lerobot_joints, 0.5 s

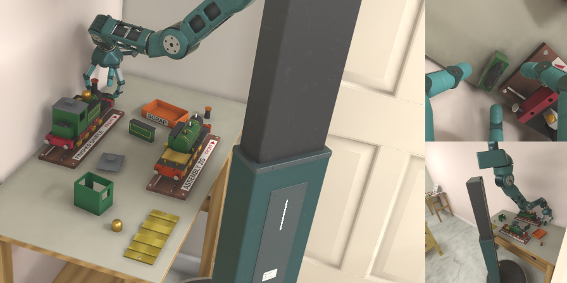R joints -31 32 56 -38 -75 -105, 538 203 60, 0 0 -100, -79 61 0, 69, tips 0 -43 152, 37 21 152, -38 22 152. Torso joints 833. Base. Camera -1131 908 1013, 70 -48 -52, -50 -86 12
{"j1.pos": -31.4, "j2.pos": 32.0, "j3.pos": 55.9, "j4.pos": -38.2, "j5.pos": -74.9, "j6.pos": -105.0, "grip.pos": 47, "thumb_x.pos": 0.0, "thumb_y.pos": -42.9, "thumb_z.pos": 152.4, "index_x.pos": 37.0, "index_y.pos": 21.4, "index_z.pos": 152.1, "middle_x.pos": -37.6, "middle_y.pos": 21.7, "middle_z.pos": 152.4, "t1.pos": 832.7, "forward.pos": 0.0, "left.pos": 0.0, "turn_left.pos": 0.0}

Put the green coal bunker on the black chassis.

{"j1.pos": -31.6, "j2.pos": 32.6, "j3.pos": 52.0, "j4.pos": -38.9, "j5.pos": -72.6, "j6.pos": -102.7, "grip.pos": 35, "thumb_x.pos": 0.0, "thumb_y.pos": -32.6, "thumb_z.pos": 152.4, "index_x.pos": 28.4, "index_y.pos": 16.3, "index_z.pos": 152.1, "middle_x.pos": -29.0, "middle_y.pos": 16.6, "middle_z.pos": 152.4, "t1.pos": 832.7, "forward.pos": 0.2, "left.pos": 0.0, "turn_left.pos": 0.0}
